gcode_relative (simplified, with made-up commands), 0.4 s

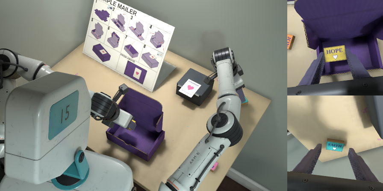R 677 -416 65, 24 -35 -91, 82 57 0, 72. L 388 -34 96, 41 -11 -91, -26 -96 0, 55. Base. Camera -219 -304 1087, 59 19 -78, 29 -96 -1

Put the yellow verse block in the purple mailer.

T1 G91 G1 X2.9 Y-3.0 Z-6.9
T2 G91 G1 X13.3 Y-3.4 Z-28.5 A0.0 B0.0 C0.0 S44.8
